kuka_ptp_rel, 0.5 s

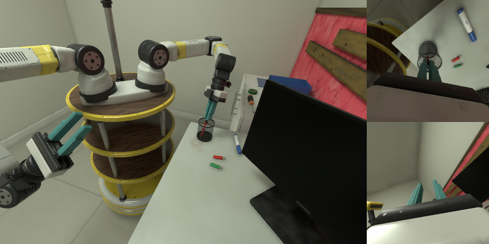R joints 60 71 39 102 57 99 -112, 528 -185 319, 7 75 66, 83 32 -45, 32. L joints 103 79 93 135 102 -74 120, 383 321 116, 12 -28 -95, 99 0 13, 8. Camera 938 -121 571, -72 39 -58, 45 89 5

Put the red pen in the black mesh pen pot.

L: PTP_REL {A1 -0.02, A2 -0.03, A3 0.02, A4 -0.03, A5 0.09, A6 -0.03, A7 -0.02}
L: GRIP(24.0)
